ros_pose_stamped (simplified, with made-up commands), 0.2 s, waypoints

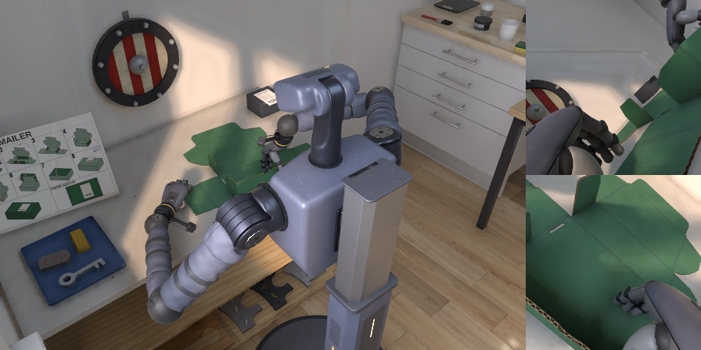R 485 -165 33, -27 5 -96, 96 3 -26, 94, tips 15 -5 124, 21 103 125, 3 104 125, -12 103 122, -28 102 103. L 570 144 27, 52 -51 -69, -37 59 -72, 20, tips 9 -27 125, 21 -62 126, 4 -62 125, -13 -63 122, -28 -65 109. Base. Camera -620 635 1143, 64 -43 -64, -58 -81 -3
right_pose: {position: {x: 0.4848, y: -0.1653, z: 0.0327}, orientation: {x: -0.694, y: -0.707, z: 0.077, w: 0.112}}
right_gripper: {position: 0.0939}
right_thumb: {thumb_x: 0.0155, thumb_y: -0.0054, thumb_z: 0.1235}
right_index: {index_x: 0.0209, index_y: 0.1029, index_z: 0.1249}
right_middle: {middle_x: 0.0033, middle_y: 0.1040, middle_z: 0.1251}
right_ring: {ring_x: -0.0124, ring_y: 0.1034, ring_z: 0.1216}
right_little: {little_x: -0.0282, little_y: 0.1023, little_z: 0.1033}
left_pose: {position: {x: 0.5703, y: 0.1443, z: 0.0270}, orientation: {x: -0.285, y: 0.873, z: -0.351, w: 0.182}}
left_gripper: {position: 0.0201}
left_thumb: {thumb_x: 0.0090, thumb_y: -0.0271, thumb_z: 0.1246}
left_index: {index_x: 0.0215, index_y: -0.0622, index_z: 0.1257}
left_middle: {middle_x: 0.0038, middle_y: -0.0622, middle_z: 0.1252}
left_ring: {ring_x: -0.0129, ring_y: -0.0628, ring_z: 0.1219}
left_little: {little_x: -0.0277, little_y: -0.0647, little_z: 0.1092}
base: {forward: 0.0000, left: 0.0000, turn_left: 0.000}

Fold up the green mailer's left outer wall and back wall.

right_pose: {position: {x: 0.4802, y: -0.1657, z: 0.0177}, orientation: {x: -0.688, y: -0.706, z: 0.096, w: 0.140}}
right_gripper: {position: 0.0959}
right_thumb: {thumb_x: 0.0158, thumb_y: -0.0053, thumb_z: 0.1236}
right_index: {index_x: 0.0208, index_y: 0.1029, index_z: 0.1252}
right_middle: {middle_x: 0.0060, middle_y: 0.1093, middle_z: 0.1263}
right_ring: {ring_x: -0.0123, ring_y: 0.1036, ring_z: 0.1215}
right_little: {little_x: -0.0281, little_y: 0.1025, little_z: 0.1032}
left_pose: {position: {x: 0.5730, y: 0.1367, z: 0.0289}, orientation: {x: -0.285, y: 0.873, z: -0.354, w: 0.177}}
left_gripper: {position: 0.0078}
left_thumb: {thumb_x: 0.0192, thumb_y: -0.0304, thumb_z: 0.1253}
left_middle: {middle_x: 0.0037, middle_y: -0.0621, middle_z: 0.1255}
left_ring: {ring_x: -0.0128, ring_y: -0.0636, ring_z: 0.1220}
left_little: {little_x: -0.0277, little_y: -0.0654, little_z: 0.1092}
base: {forward: 0.0001, left: 0.0000, turn_left: -0.001}
